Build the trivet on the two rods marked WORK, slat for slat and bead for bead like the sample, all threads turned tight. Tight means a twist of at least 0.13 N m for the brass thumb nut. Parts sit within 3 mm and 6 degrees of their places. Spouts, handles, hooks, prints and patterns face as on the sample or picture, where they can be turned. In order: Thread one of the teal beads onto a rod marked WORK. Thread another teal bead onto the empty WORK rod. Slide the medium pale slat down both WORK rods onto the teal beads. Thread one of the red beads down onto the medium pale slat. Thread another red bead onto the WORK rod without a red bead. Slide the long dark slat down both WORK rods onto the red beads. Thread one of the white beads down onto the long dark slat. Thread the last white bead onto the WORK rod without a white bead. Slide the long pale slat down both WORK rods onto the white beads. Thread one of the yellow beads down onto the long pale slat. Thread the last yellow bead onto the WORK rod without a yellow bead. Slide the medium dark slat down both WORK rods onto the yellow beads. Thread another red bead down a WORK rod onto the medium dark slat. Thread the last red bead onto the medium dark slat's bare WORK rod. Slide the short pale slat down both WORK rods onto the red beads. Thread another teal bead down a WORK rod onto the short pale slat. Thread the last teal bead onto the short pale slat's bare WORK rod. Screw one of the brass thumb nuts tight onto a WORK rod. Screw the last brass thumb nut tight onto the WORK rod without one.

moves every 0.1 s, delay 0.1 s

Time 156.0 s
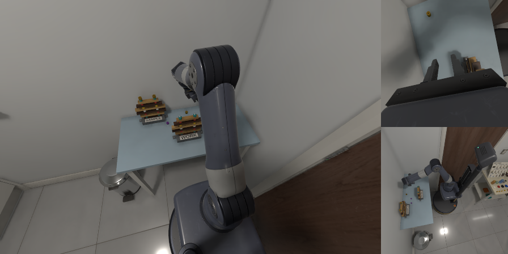C551 R521634404543590509520500402033e516540328 E486553

R544519521499515510500
R544521519500516511500
R545523518501516511500
R544523517501515511500
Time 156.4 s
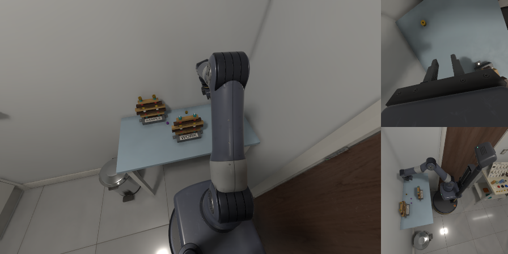C551 R537642412530595500499501400033e524546336 E486553

R544523516502515511500
R544522516503515511500
R544522516503515510500
R543523515503515510500
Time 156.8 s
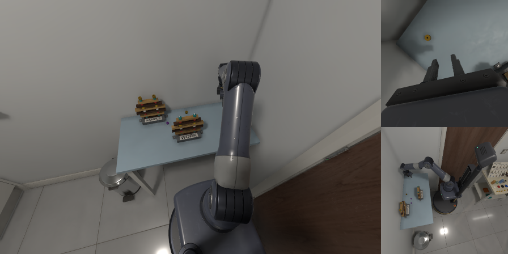C551 R559653421512599497473501404033e542560347 E486553

R535522513503512508500
R527520510503509506500
R517519506503506504500
R511518503502504502500
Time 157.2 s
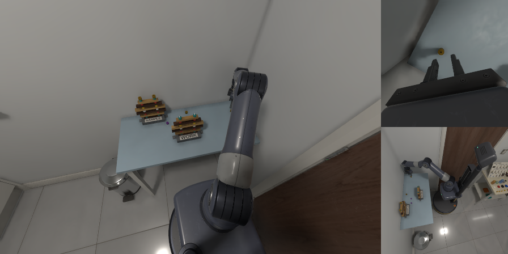C551 R571662426502600500459500409033e550569350 E486553

R504510501501502501500
R501502500
hold
R500499499
hold
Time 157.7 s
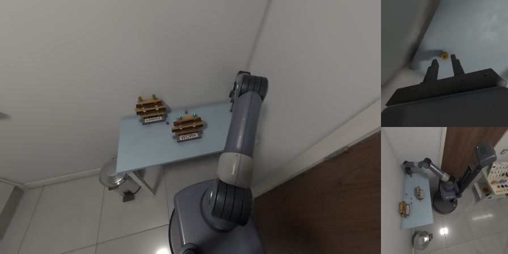C551 R573666426500600501457501410033e553572352 E486553

hold
R499499499
hold
R499499499
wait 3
R500508499
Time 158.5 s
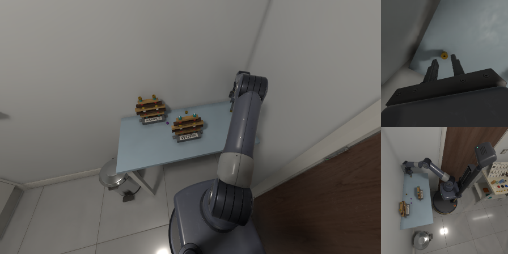C551 R573666426500600501457501410033e553572352 E486553

R500517499
R500520499
R500516500
R500508499
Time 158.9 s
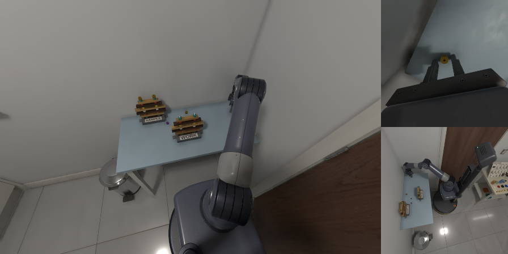C551 R573674426500600501457501410033e553577353 E486553

R500502499
R500499499
R500499499500500500466
hold
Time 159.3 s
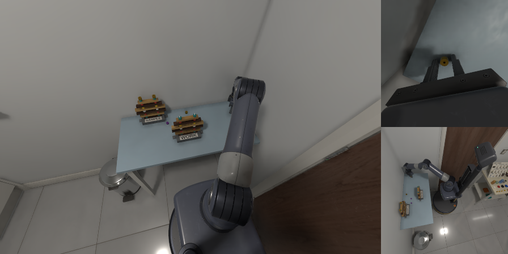C551 R573675426500600501457501410032e553577354 E486553

hold
hold
hold
hold
R497487496500498500500
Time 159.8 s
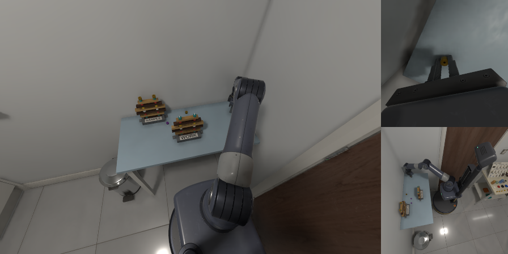C551 R573674426500600501457501410018e553577354 E486553

R492474492500496500500
R484469484500491500500
R476470476500487500500
R470470470500483500500
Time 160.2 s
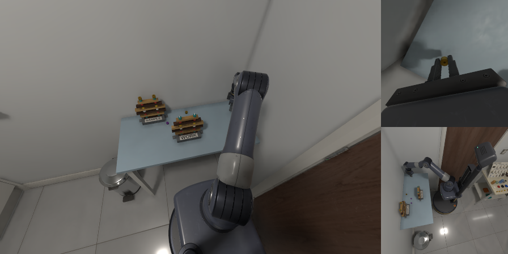C551 R566663420500600501469501405018e549563347 E486553

R467471468500482500500
R466471469499482500500
R464471469499481500500
R463472470500480500500
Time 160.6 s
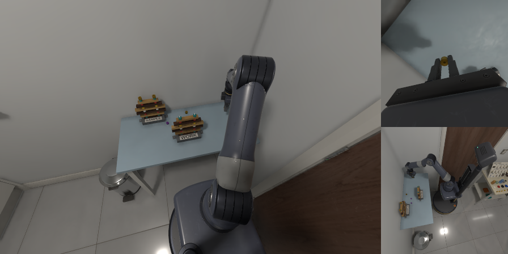C551 R553652408500600501493501400018e543550339 E486553

R463472471500481500500
R463472473499481501500
R461472473499481501500
R461473475500481500500
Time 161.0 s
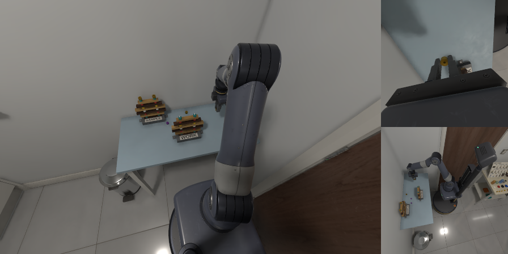C551 R537640396500600501522501403018e534538326 E486553

R460473475500481500500
R460473476499482500500
R460474477499482501500
R463478479500482501500
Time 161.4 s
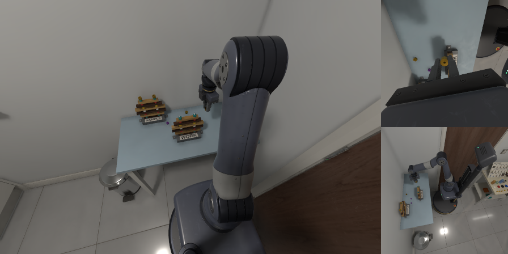C551 R519628385501600501549501413018e527530313 E486553

R467483481500484500500
R475494486500489500500
R484503491500493501500
R494505496
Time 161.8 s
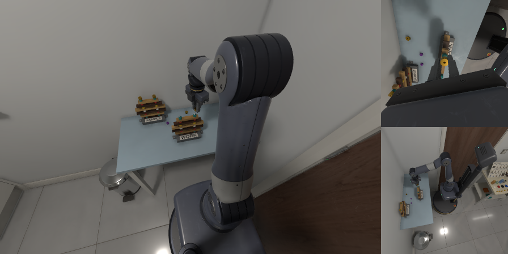C551 R506624377500600501567501426018e523526304 E486553

R499501499500499500500
hold
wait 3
R501500500
R502500500
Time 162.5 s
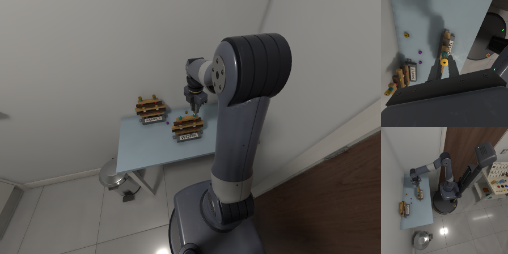C551 R505624377500600501567501426018e523526304 E486553

hold
hold
R500500500
hold
R500502499
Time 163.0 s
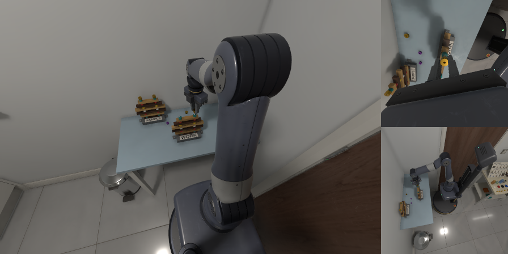C551 R506625377500600501567501426018e523527305 E486553

R500505499
R500508499
R501508500
R501507500
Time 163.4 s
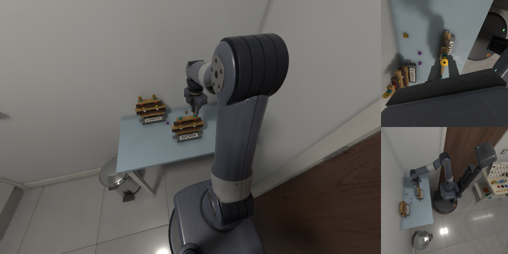C551 R505628377500600501567501426018e523527306 E486553

R501505499
R500503499500512500500
R500501500500534500500
R500501500500550500500
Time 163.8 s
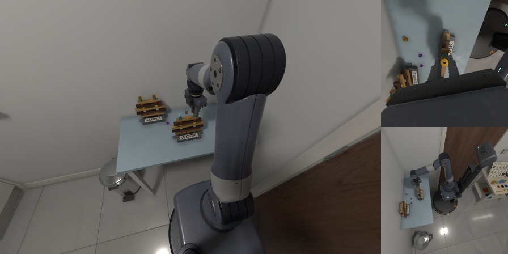C551 R505629377500600501549501413018e522527307 E486553

R500501499500555500500
R500501499500555500500
R500501499500556500500
R500501500500556500500
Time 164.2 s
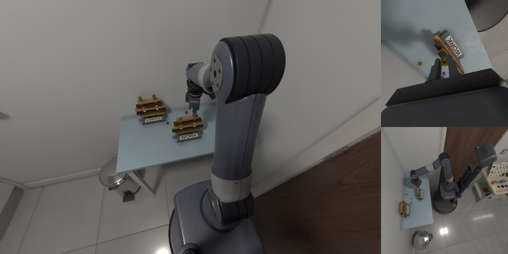C551 R505629377500600501469501405018e522527307 E486553

R500501500500557500500
R500501499500556500500
R500501499501555500500
R500501499500555500500
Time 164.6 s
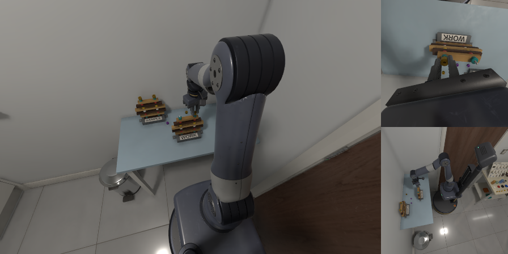C551 R505629377500600501408500460018e522527307 E486553

R500501500500556500500
R500501500500556500500
R501501499500555500500
R501501499500556500500
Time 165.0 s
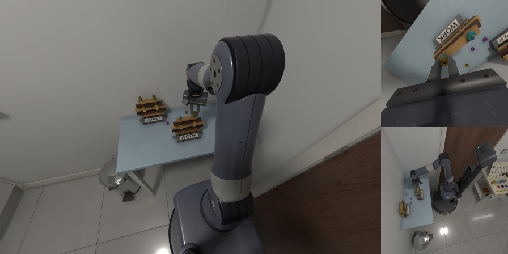C551 R505629377500600501409500540018e523528307 E486553

R501501499500557500500
R501501500500555500500
R500501500500555500500
R500501499500556500500
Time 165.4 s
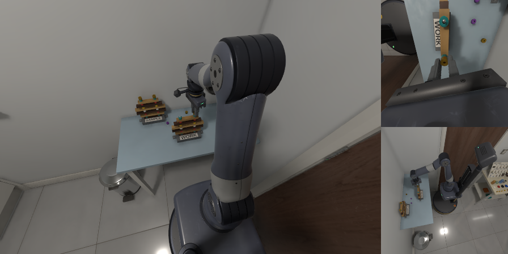C551 R505629378500600501469499595018e523528307 E486553

R501501499500556500500
R501501499500555500500
R501501500500555500500
R500501500500555500500
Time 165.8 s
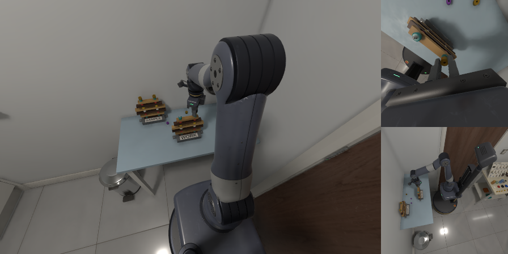C551 R506629377500600501549499587018e523527307 E486553

R500501499500556500500
R501501499500542500500
R501501499500521500500
hold
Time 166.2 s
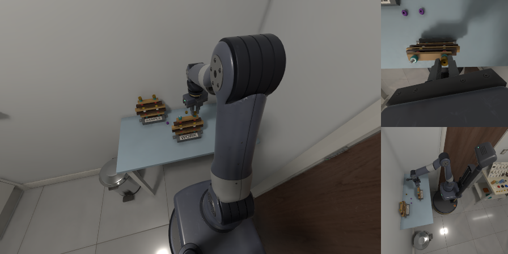C551 R505629377500600501589500545018e523527307 E486553

hold
R500501500500477500520
R500500500500454500500
R501499500500445500500
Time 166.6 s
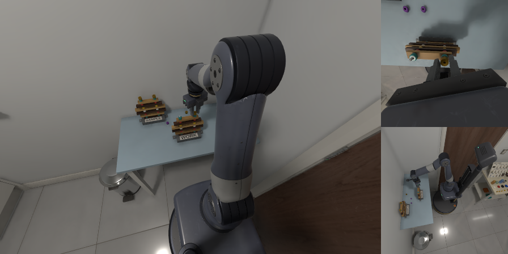C551 R505630377500600501578500563028e523527307 E486553

R501498499500445500500
R501499499500445500500
R500500499500445500500
R500500500500444500500
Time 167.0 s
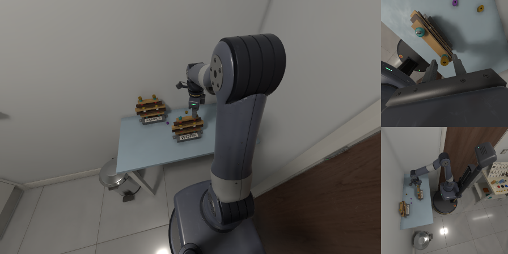C551 R505629377500600501495499600038e523527307 E486553

R500499500500445500500
R501499500500445500500
R501500499500446500500
R501500499500445500500
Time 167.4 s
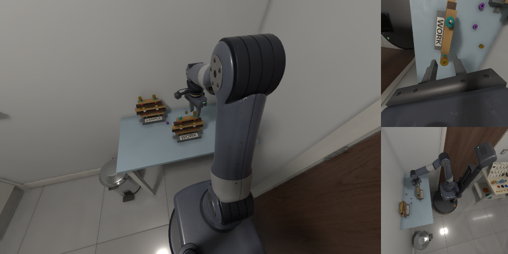C551 R506629377500600501423499564038e523527307 E486553

R500499500500445500500
R500499500500445500500
R501500499500444500500
R501500499500446500500
